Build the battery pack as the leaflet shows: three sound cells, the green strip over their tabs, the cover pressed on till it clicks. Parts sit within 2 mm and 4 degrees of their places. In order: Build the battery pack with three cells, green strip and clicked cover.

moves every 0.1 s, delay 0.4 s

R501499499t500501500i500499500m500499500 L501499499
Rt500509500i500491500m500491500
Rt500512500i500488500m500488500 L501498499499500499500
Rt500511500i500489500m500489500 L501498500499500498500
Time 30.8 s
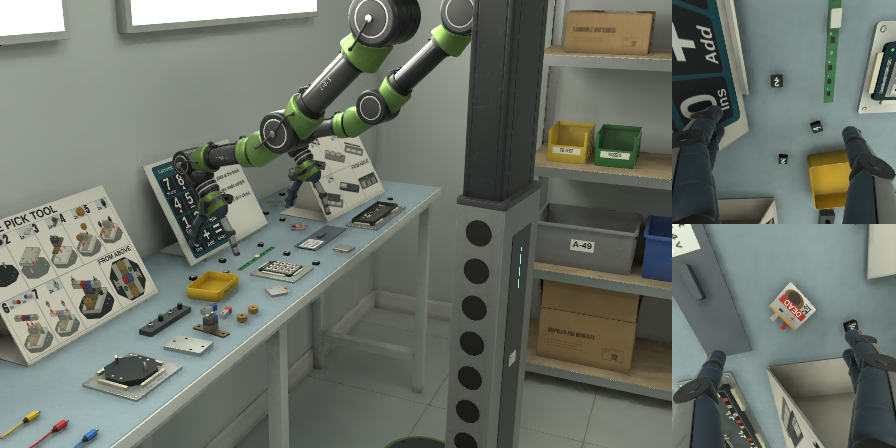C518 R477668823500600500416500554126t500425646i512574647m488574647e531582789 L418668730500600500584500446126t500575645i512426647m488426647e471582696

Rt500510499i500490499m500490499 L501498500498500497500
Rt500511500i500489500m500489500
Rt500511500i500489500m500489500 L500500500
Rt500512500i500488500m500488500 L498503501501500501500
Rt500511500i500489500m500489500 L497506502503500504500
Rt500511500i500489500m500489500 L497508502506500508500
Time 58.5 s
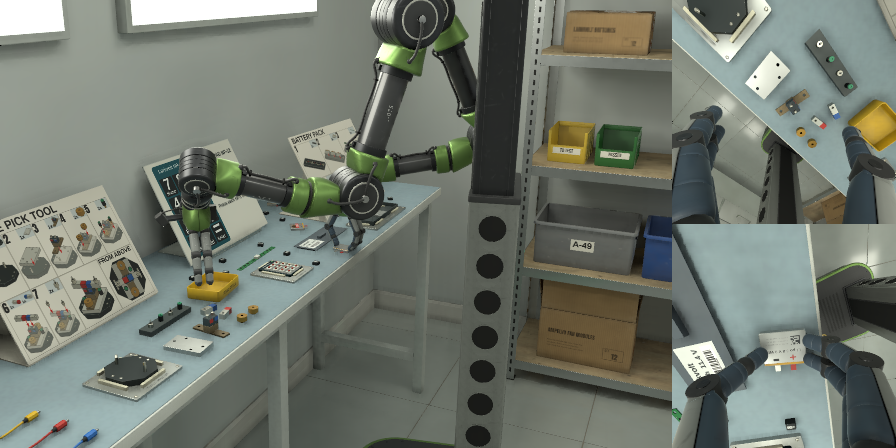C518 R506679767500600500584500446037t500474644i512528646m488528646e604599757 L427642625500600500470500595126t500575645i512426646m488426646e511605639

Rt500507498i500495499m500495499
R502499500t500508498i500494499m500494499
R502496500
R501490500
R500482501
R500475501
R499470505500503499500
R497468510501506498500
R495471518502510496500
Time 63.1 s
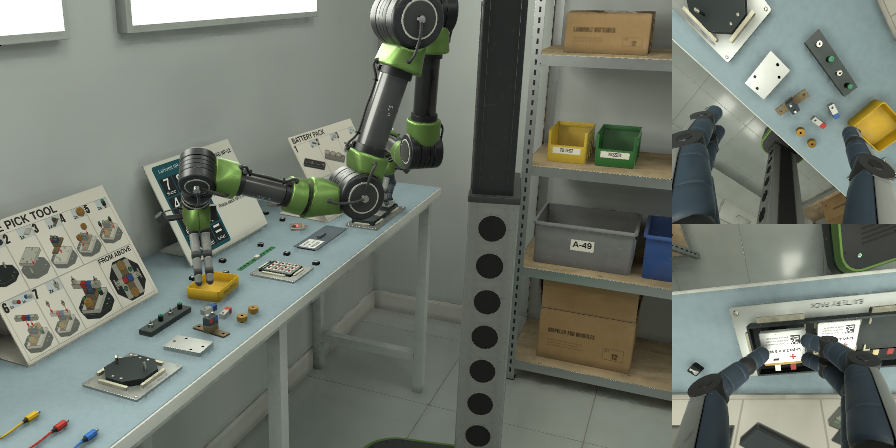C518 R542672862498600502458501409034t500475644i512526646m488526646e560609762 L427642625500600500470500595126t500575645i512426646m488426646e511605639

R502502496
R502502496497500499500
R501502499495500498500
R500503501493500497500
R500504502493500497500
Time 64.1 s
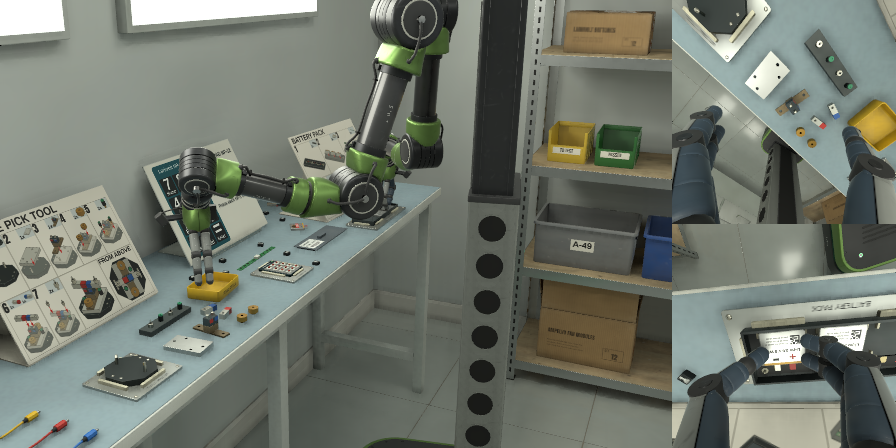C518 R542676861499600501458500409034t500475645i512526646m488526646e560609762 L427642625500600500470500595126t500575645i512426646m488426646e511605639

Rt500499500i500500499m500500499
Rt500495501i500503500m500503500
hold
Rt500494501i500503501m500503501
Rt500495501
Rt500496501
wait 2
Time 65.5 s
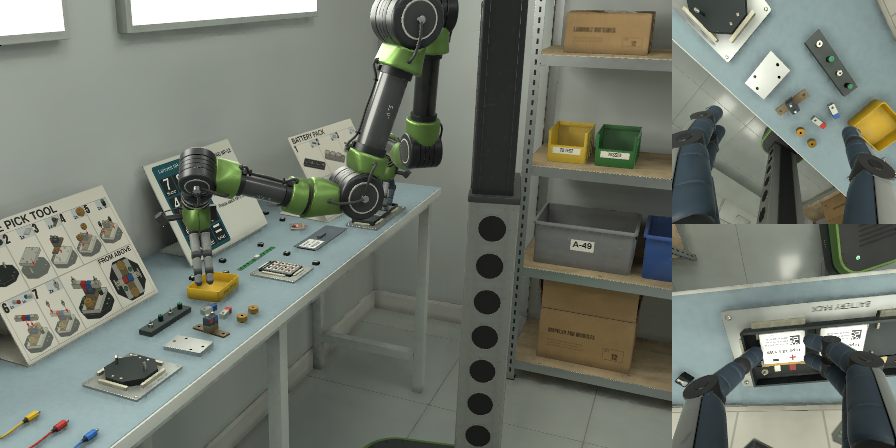C518 R542676861499600500458499409045t500468646i512529647m488529647e559609764 L427642625500600500470500595126t500575646i512426646m488427646e511605639

R523479474498500500500 L489479554499510502500t500489500i500511500m500512500
R530485466 L488477559499510502500t500489500i500512500m500512500
R535495457498500500500 L488476562500511503500t500489500i500512500m500510500
R536504450498501500500 L489475563500511503500t500491500i500505500m500505500
R535514446 L490475563500511503500t500496500i500504500m500504500
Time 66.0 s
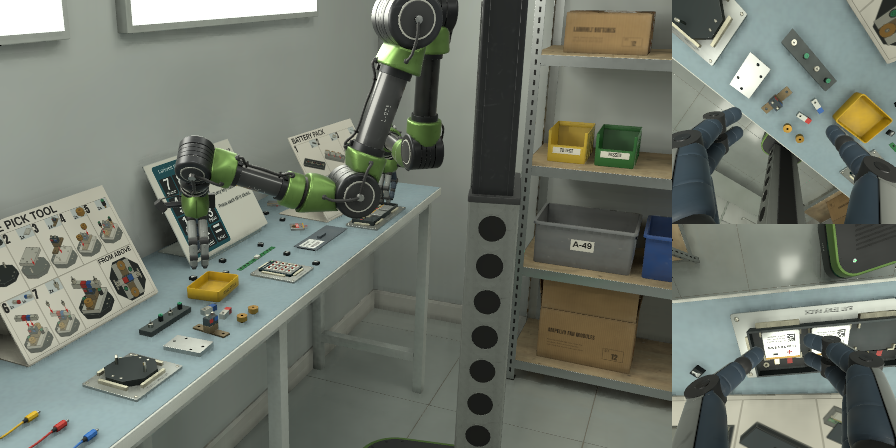C518 R544669859499600500458499409043t500469646i512529647m488529647e560609760 L424637637499600500477500597089t500554646i512448647m488449647e509604642

R531522445 L490475562500512503500
R526531446 L490476563500512503500t500493499i500508499m500508499
R521538447501501499500 L490475563500511503500t500497500i500502500m500502500
R517544448 L491475563500511504500t500499500i500499500m500499500
R514547449502500499500 L492475563500511504500t500502500i500497500
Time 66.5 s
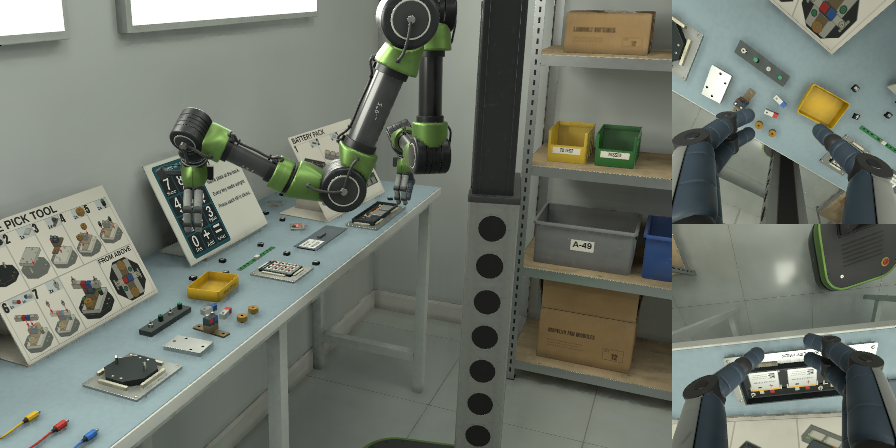C518 R556666844499600497458497409043t500470645i512529647m488529647e563608742 L419628660495600498491501600063t500541646i512460647m488460647e503603648

R512547451 L493476560500510504500
R509545453502499499500 L494477557500509504500
R507538459 L496480548500508504500
R505531465501499500500 L497483539500507503500
R503522475 L498488528500505503500
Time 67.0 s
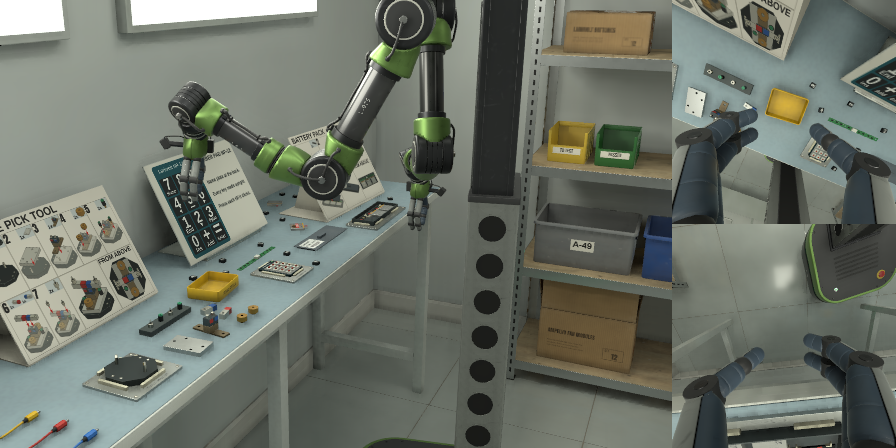C518 R567683819500600498457498410043t500470645i512529647m488529647e562602722 L414617689490599499509502600057t500538646i512463647m488463647e495598658

R502515482 L499491519
R501508491
R502503495501500500500 L501497504
hold
hold
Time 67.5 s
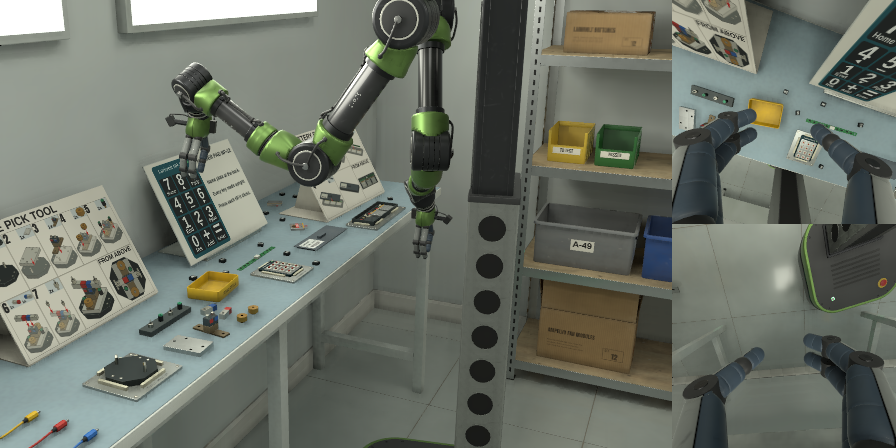C518 R569699803500600499458500409043t500470645i512529647m488529647e559598713 L411609709485599499521504598059t500538646i512462646m488463647e488593667

hold
R501500500
hold
L501500499
hold
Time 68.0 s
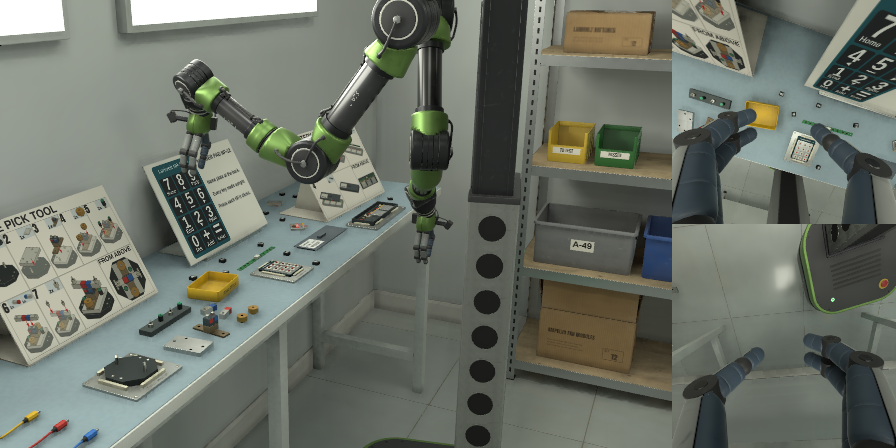C518 R570701800500600501458501409043t500470645i512529647m488529647e559597712 L411608712484599500521504598059t500538646i512462646m488463647e488593668

hold
L501499499 B500499495
B499496481
B498491463
B497488448
B497486441
B497487443
B497489454
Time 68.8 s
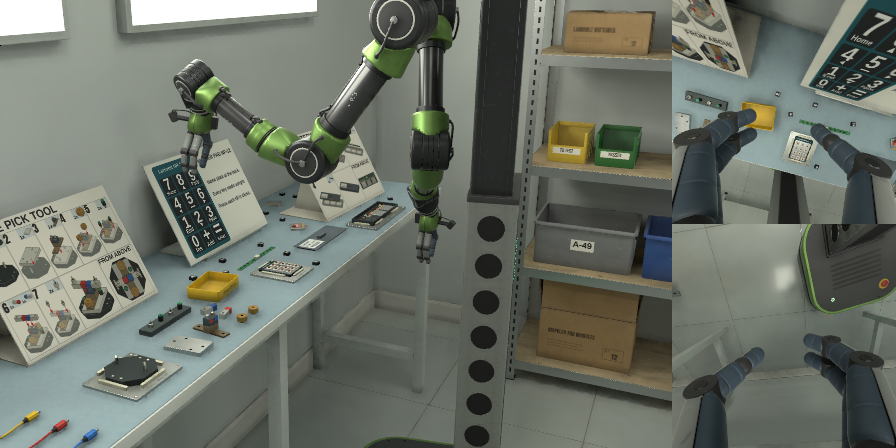C518 R573700801500600501455501411043t500470645i512529647m488529647e560597713 L412608717484599501525503597059t500538646i512462646m488463647e487593670

B498494471
B500498487
B506500489
B512499479
B520498465
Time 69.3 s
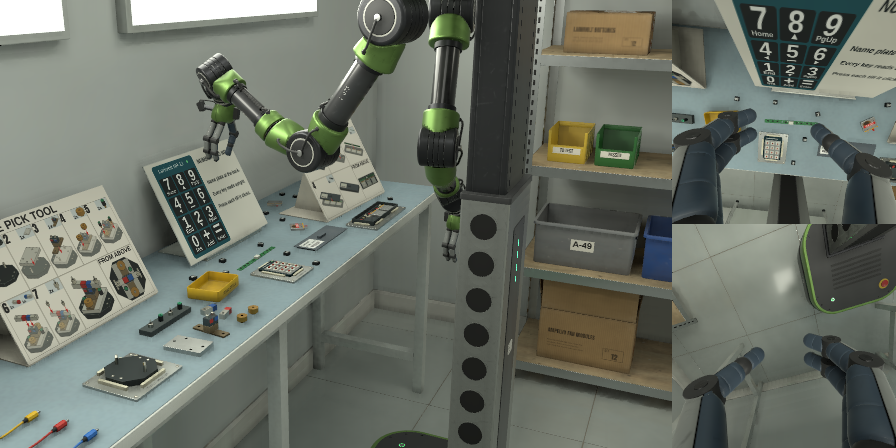C518 R596701805500600500439500421043t500470645i512529647m488529647e565597720 L422608754484599503542504591059t500538646i512462646m488463647e487593692

B526497453
B532495442
B536494433
B539494427
B541494423
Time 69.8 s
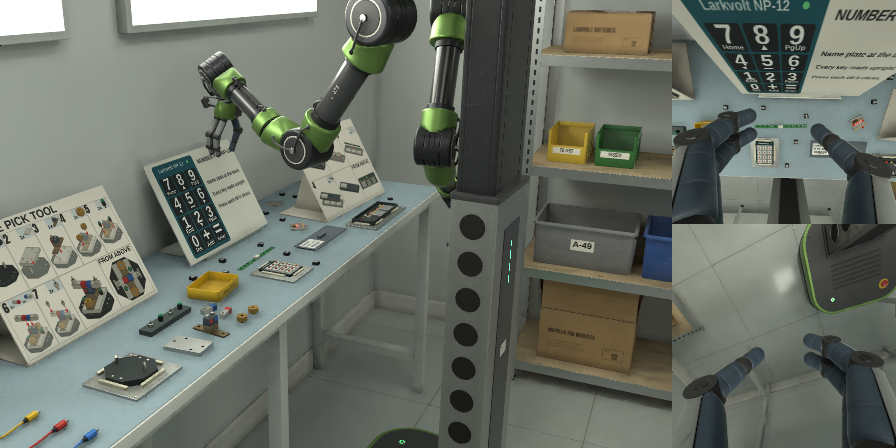C518 R599700804500600501433501426043t500470645i512529647m488529647e563597723 L421608767485599505550503587059t500538646i512462646m488463647e482593701

B542493421
B543493421
B542493423
B539494427
B535495434
